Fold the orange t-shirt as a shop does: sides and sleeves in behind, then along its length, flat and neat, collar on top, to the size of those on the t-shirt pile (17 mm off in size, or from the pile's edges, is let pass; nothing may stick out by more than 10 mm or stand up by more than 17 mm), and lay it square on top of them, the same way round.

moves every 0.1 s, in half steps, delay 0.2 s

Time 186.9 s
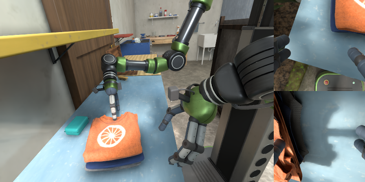C525 R472588382507596474488527595108t500437646i512563647m488562647e549544434 L518565315447585493487500599089t500554645i512447647m488447647e618551343

hold
Rt500500501
Rt500499500
R502506498
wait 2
Rt500501500
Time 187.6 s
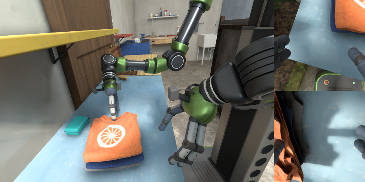C525 R471588381507596474488527596109t500436646i512563647m488562647e549544434 L518565315447585493487500599089t500554645i512447647m488447647e618551343

hold
R504504500504502500500
Rt500501500
R502502502
R502500504t500501500
R502496504
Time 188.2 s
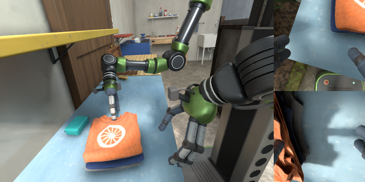C525 R471588381507596474489527596110t500436645i512563647m488562647e549544434 L518565315447585493487500599089t500554645i512447647m488447647e618551343

R502492504
R502486504
R500480504
R500478504
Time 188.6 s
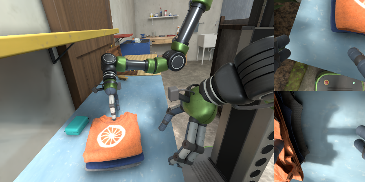C525 R472587382507597475489526596109t500436645i512563647m488562647e549544434 L518565314447585493487500599089t500554645i512447647m488447647e618551343

R498476508
R499476512t500499500
R497476518
R495478522
